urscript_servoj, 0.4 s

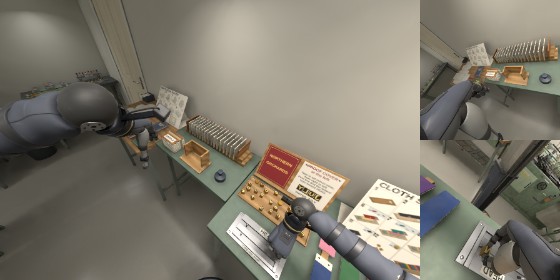R joints -13 49 -14 113 70 -91 -107, 256 -299 918, 10 -10 -99, -66 74 -14, 6, tips 15 33 124, 15 63 125, 7 45 63, -10 43 55, -22 42 50. L joints 98 48 -74 129 72 -97 77, 457 144 1320, 0 0 -100, -100 0 0, 96, tips 15 12 123, 21 -106 124, 4 -106 125, -13 -107 122, -28 -104 102. Torso joints 896. Base. Camera 133 -8 1617, 76 -7 -64, -10 -100 0
servoj([-0.2328, 0.8603, -0.2458, 1.9732, 1.2169, -1.5878, -1.8683]) # right
rq_move(239) # right
set_thumb([0.015, 0.033, 0.124]) # right
set_index([0.015, 0.063, 0.125]) # right
set_middle([0.007, 0.045, 0.063]) # right
set_ring([-0.010, 0.043, 0.055]) # right
set_little([-0.022, 0.042, 0.050]) # right
servoj([1.7188, 0.8294, -1.2924, 2.2440, 1.2515, -1.6964, 1.3481]) # left
rq_move(0) # left
set_thumb([0.015, 0.012, 0.123]) # left
set_index([0.021, -0.106, 0.124]) # left
set_middle([0.004, -0.106, 0.125]) # left
set_ring([-0.013, -0.107, 0.122]) # left
set_little([-0.028, -0.104, 0.102]) # left
set_torso([0.896])
set_base([0.000, 0.000, 0.0000])

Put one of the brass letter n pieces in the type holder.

servoj([-0.2408, 0.8534, -0.2572, 1.9568, 1.2025, -1.5697, -1.8827]) # right
rq_move(255) # right
set_thumb([0.016, 0.045, 0.121]) # right
set_index([0.017, 0.052, 0.122]) # right
set_ring([-0.011, 0.044, 0.055]) # right
servoj([1.7197, 0.8304, -1.2917, 2.2469, 1.2519, -1.6973, 1.3496]) # left
